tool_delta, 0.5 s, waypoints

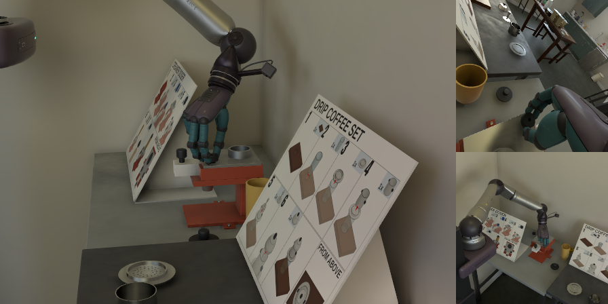R -40 399 1375, 1 100 1, -64 1 -77, 21, tips 13 29 124, 24 66 125, 6 64 124, -10 42 57, -22 41 52. Base. Camera 509, 0 28 96, 100 1 0

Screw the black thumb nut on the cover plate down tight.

R502500499499500611484t506513497i499492498m500495498r500500500l501499500 B500501500
